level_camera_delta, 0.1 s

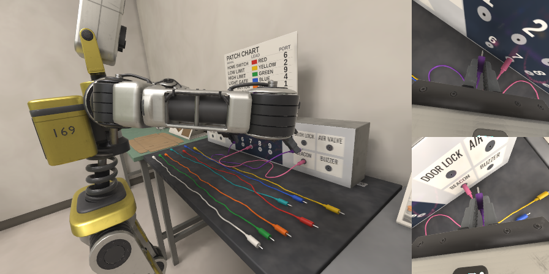R 279 243 629, 56 82 9, 17 0 -99, 13. L 114 282 935, 33 82 47, 81 1 -58, 13. Base. Camera 371, -3 26 97, 99 12 0

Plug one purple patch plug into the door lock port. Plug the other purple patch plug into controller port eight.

R503495516500484500487 L532505457500517499487 B500500500
